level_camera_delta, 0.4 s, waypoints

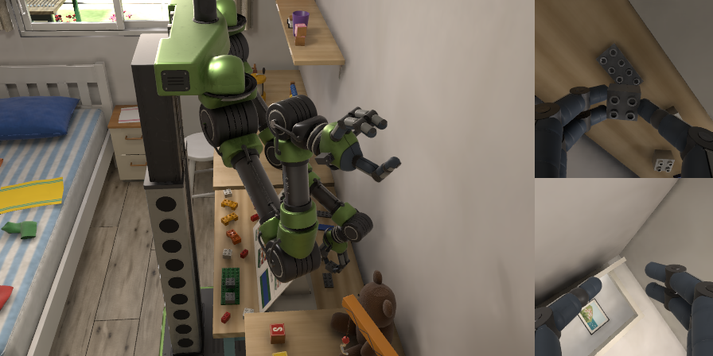R 182 390 599, 40 -53 -75, -52 -80 29, 44, tips 0 -31 146, 12 29 146, -12 29 146. L 252 1239 1135, 0 100 1, -75 0 66, 25, tips 0 21 144, 12 -22 146, -12 -22 146. Base. Camera 1305, 1 61 80, 100 -2 0

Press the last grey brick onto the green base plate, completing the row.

R500500500500500500499t500501499i500500500m500500500 L486483479499445500486t500479491i500520493m500521491
